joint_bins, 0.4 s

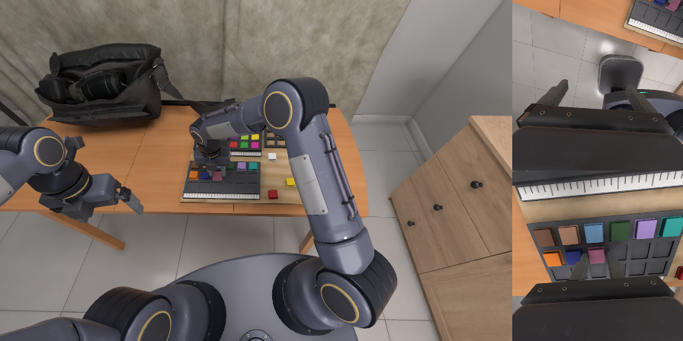R joints -27 62 3 79 -26 52 58, 495 54 48, 0 0 -100, -19 -98 0, 35. L joints -19 -12 -16 122 -25 73 12, 288 278 252, 0 0 -100, 0 -100 0, 110. Torso joints 465. Base. Camera 42 -10 716, 54 -10 -83, -17 -99 0

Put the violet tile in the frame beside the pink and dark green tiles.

152 96 123 165 125 116 107 92 128 128 128 128 128 128 128 255 128 128 128 128
